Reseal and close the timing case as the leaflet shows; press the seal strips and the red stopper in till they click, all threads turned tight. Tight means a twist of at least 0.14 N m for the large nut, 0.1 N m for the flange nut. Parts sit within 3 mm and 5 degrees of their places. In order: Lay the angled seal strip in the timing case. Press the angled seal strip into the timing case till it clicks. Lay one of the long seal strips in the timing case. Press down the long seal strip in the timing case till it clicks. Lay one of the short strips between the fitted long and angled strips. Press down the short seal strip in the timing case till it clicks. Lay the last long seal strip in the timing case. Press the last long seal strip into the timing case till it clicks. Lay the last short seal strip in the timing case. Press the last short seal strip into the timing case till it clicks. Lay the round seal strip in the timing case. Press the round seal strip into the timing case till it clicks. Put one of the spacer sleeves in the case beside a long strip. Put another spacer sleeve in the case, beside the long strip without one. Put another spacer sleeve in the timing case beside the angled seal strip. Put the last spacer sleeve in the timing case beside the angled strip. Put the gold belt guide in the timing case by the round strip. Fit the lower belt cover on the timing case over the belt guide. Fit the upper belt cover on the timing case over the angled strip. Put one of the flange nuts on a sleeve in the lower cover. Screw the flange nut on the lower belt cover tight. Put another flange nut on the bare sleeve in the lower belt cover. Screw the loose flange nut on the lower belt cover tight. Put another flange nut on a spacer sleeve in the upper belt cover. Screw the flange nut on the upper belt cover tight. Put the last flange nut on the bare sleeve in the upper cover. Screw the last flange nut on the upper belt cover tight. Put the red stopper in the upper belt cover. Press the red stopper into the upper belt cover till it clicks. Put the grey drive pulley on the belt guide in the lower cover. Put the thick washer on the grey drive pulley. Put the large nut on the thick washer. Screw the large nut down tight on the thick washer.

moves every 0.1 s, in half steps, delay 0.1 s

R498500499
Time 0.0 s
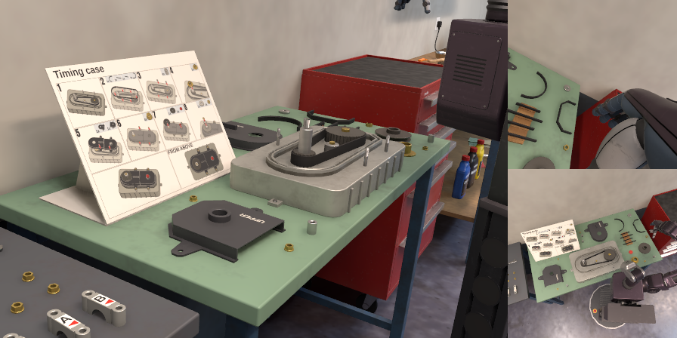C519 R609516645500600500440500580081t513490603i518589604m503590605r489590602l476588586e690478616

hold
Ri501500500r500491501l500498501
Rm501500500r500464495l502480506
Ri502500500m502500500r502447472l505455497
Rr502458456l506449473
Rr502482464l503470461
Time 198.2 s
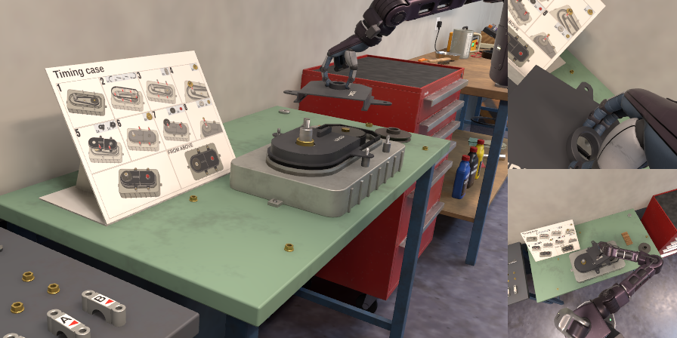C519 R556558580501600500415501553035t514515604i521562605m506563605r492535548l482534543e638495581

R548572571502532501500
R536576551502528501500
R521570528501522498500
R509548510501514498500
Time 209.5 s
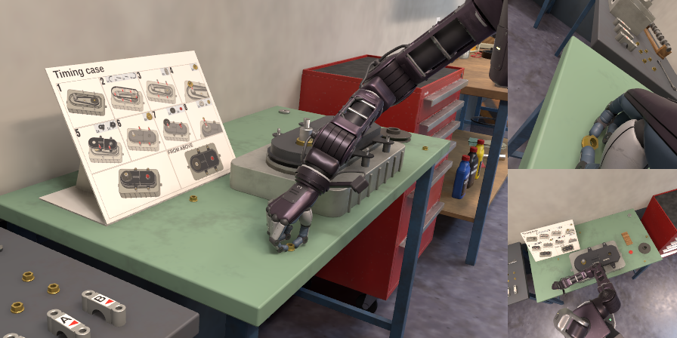C519 R525613471500600500421500438005t515526590i515550591m505537560r492534553l482533548e576548540

R513466519500494500500m500500497r500500498l500500498e499474536
R527448543500490500500r500500498l500500498e507456563
R542442571500486500500
R554446592500482500500m500500498r500500498l500500498
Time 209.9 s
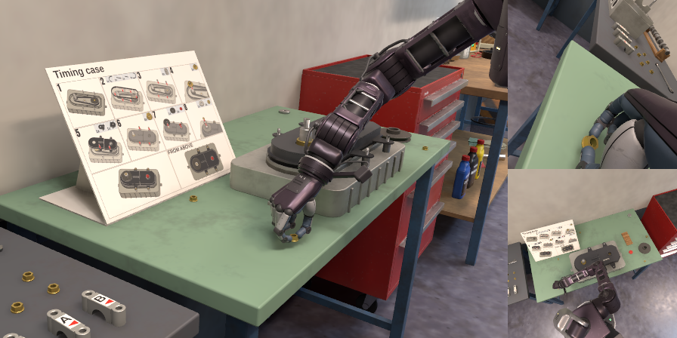C519 R527608475500600500423500436005t515526590i515550592m505537556r492534551l482533546e576544546

R560452600500482500500
R563456602500482500500
R563458602501480498500m500501498r500501499l500501499
R562458604501480498500
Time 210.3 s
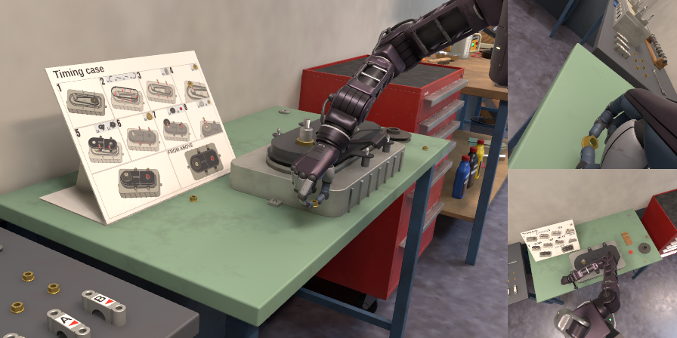C519 R537598493499600500431499428005t515526590i515550592m505537554r492534549l482533544e586532564

R562460604500480497500
R562464604498482499500r500501499l500501499e569402558
R564466605500480500500e572404547
R562468607501482498500e581418537
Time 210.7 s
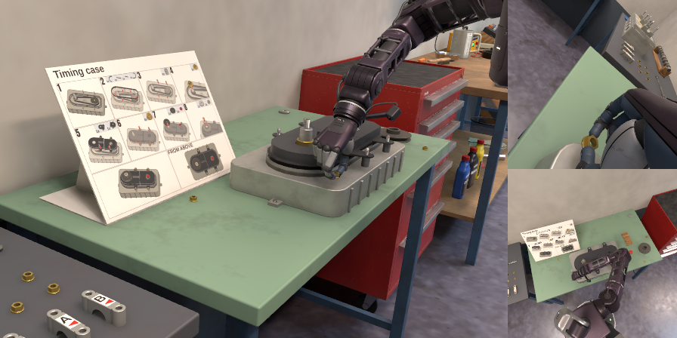C519 R549591512500600500440500420006t515526590i515550592m505538553r492535548l482534543e599516577

R561470605501482498500
R561472605501482498500
R562476604500480500500
R555484593500482500500
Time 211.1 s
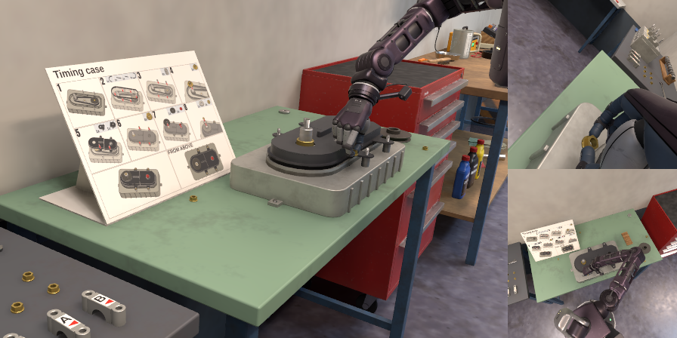C519 R561585532500600500450500413006t515526590i515550592m505538553r492535547l482535543e615503582

R543498570500486500500
R527506543500490500500
R512506520
hold
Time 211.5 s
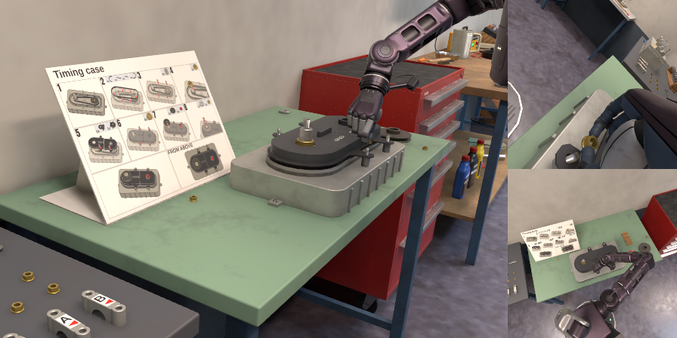C519 R569584547499600500459499409006t515526590i515550592m505538553r492535547l482535543e628501582

hold
hold
R500502500
R500506500
R502510501500500503500
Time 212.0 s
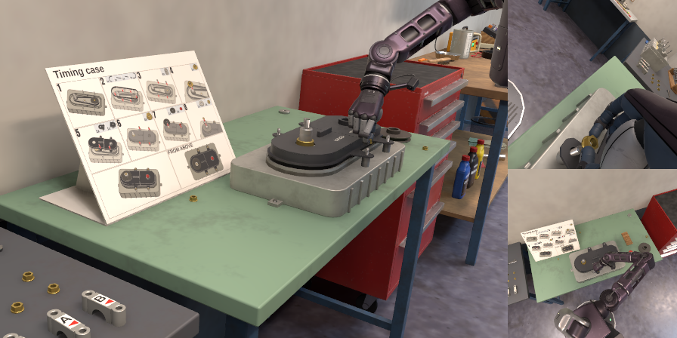C519 R570584548499600500459500409006t515526590i515550592m505538553r492535547l482535543e628501582

R500512500
R500512500
R500512497
R500512497
